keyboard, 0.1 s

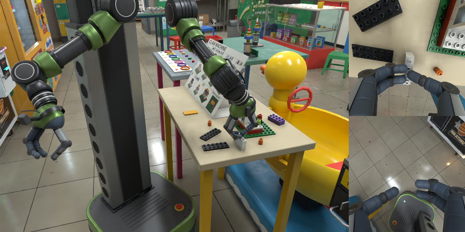R -367 422 575, -9 91 -41, -95 4 30, 30, tips 0 -24 130, 12 23 131, -12 23 131. L 219 499 783, 0 100 0, 97 0 26, 0, tips 0 9 129, 12 -7 131, -12 -8 131. Base. Camera 542, -2 46 89, 100 3 0

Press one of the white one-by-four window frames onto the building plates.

L> r8 w1 k1 q1
